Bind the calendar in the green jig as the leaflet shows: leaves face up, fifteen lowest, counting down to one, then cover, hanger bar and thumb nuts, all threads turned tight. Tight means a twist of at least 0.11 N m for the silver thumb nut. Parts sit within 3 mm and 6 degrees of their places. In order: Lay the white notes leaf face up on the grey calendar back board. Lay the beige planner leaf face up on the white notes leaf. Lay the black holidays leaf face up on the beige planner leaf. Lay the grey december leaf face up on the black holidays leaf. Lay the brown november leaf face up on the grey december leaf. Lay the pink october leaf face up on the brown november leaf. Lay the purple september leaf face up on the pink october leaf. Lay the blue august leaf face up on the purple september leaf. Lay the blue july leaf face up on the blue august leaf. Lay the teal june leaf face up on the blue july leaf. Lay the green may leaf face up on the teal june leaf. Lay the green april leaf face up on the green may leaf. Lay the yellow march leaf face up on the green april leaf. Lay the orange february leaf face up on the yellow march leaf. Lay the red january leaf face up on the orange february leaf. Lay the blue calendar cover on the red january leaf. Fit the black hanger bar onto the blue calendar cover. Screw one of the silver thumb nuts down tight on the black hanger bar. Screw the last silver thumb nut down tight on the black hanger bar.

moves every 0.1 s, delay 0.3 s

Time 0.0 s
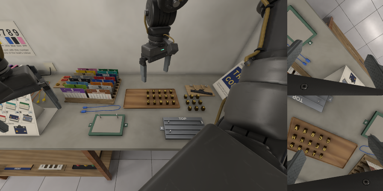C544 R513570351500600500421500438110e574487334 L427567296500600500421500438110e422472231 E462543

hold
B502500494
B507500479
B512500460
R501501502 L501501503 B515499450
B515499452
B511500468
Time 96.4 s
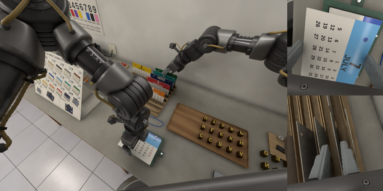C550 R531616390451582530555502584020e607545325 L495628294500600500550500587104e451519314 E494550

R500510499 L501507501
R500505499500500500480 L500507500
R499502500 L500507500
L500507500
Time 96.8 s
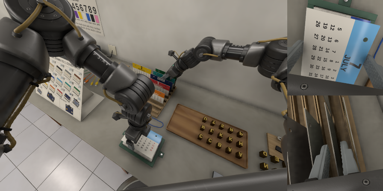C550 R532626390451582530555502584020e606550326 L496632298500600500550500587104e452523315 E494550

L500508500
L500510500
L500512500
L500512500
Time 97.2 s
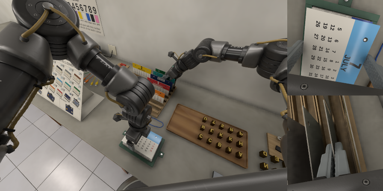C550 R532626390451582530555502584001e606550326 L496635298500600500550500587104e452526315 E494550

L500508500
R500499500 L500504499500500500510
R500493500
R500485500
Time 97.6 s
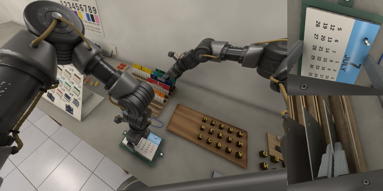C550 R532626390451582530555502584001e606550326 L497639298500600500550500587104e453530316 E494550

R500472500
R500461499
R500453499
R500452499 L500498500
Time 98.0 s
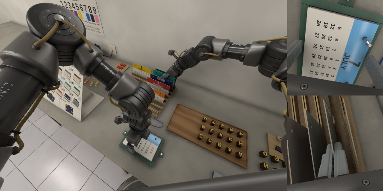C550 R532621390451582530555502584001e607547325 L496639298500600500550500587110e453530316 E494550

R498453499 L500490500e499489496
R496456497498500501500 L499480502501500500500e496480494
R488467490494499504500 L499466508504500498500e489468491
R481478484489499507500 L498455518507500496500e480461490
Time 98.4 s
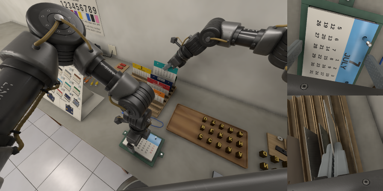C550 R532602390451582530555502584001e608537324 L497638298500600500550500587110e453528316 E494550

R475494479486499508500 L496456532511500493500e471464490
R474500479486500508500 L494464543514501491500e467471491
R473505479486499508500 L493470550517501490500e465480493
R474503480486499509500 L494470551518501490500e464485494
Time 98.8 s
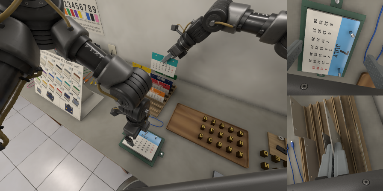C550 R525592385444581520553516583001e605532324 L496622305505600509550490586110e446514313 E494550

R474503479486499509500 L494469550518500489500e462490494
R475502478487500509500 L494468550518501489500e462493494
R474503478487499509500 L493468549518501489500e462497494
R474502479486499509500 L494468550518501489500
